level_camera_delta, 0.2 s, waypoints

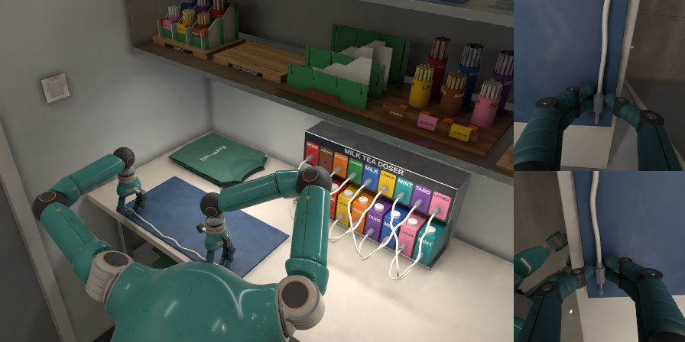R -116 1036 1032, 6 100 -3, 62 -1 79, 14, tips 0 -16 144, 12 16 145, -12 15 146. L -453 1036 1310, -4 100 6, -64 2 -76, 15, tips 0 16 144, 12 -16 146, -12 -16 146. Base. Camera 1060, 0 55 83, 100 0 0

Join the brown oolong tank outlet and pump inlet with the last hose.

R500504500500500500486t500516493i500488496m500488496 L500504501500500500485t500485494i500512496m500512495 B500500500
